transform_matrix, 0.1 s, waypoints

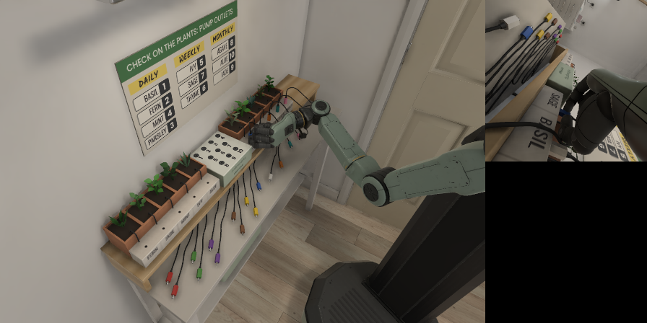R 244 -632 156, 64 -75 -17, 76 64 6, 0, tips 21 43 128, 25 67 132, 8 54 77, -13 51 68. Base. Camera 733 48 884, -39 -57 -72, -83 56 0
matrix: -0.069 0.762 0.644 0.244 0.170 0.645 -0.745 -0.632 -0.983 0.058 -0.174 0.156; gripper: 0.000; thumb: 0.021 0.043 0.128; index: 0.025 0.067 0.132; middle: 0.008 0.054 0.077; ring: -0.013 0.051 0.068
base: 0.000 0.000 0.000

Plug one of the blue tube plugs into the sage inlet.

matrix: -0.078 0.767 0.637 0.243 0.187 0.639 -0.747 -0.633 -0.979 0.061 -0.193 0.154; gripper: 0.007; thumb: 0.022 0.038 0.129; index: 0.023 0.075 0.131; middle: 0.008 0.053 0.089; ring: -0.013 0.048 0.080
